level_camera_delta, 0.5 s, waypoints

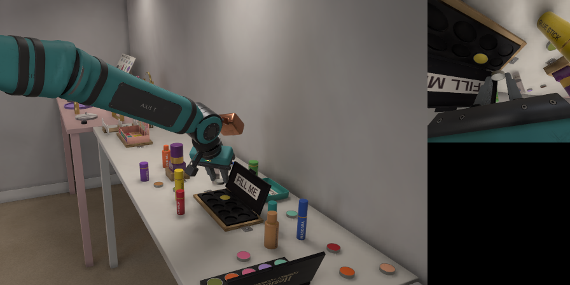R 15 428 1035, 21 84 49, -92 0 40, 29. Camera 492, 0 30 95, 100 0 0

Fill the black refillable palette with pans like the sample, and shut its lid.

R499507500500500500498
